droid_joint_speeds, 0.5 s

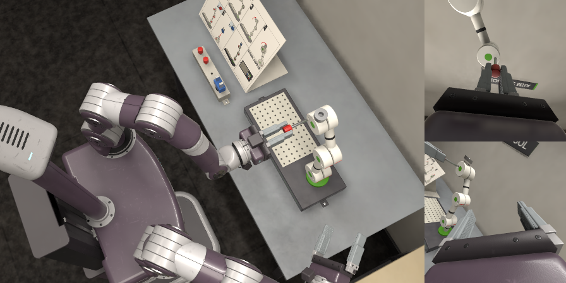R joints 50 17 62 62 -87 -93 170, 494 -360 448, 77 64 8, 37 -54 75, 94. L joints -46 15 45 100 48 -77 -13, 507 -41 432, 100 0 0, 0 100 -1, 20. Torso joints 772. Base. Camera 171 -395 1619, 11 33 -94, 90 -44 -5

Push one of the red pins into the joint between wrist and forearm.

[0.00, 0.00, 0.00, 0.00, 0.00, 0.00, 0.00, 0.00, 0.06, 0.06, -0.03, -0.08, -0.05, 0.05, -0.03, 1.00, 0.000, 0.000, 0.000, 0.000]
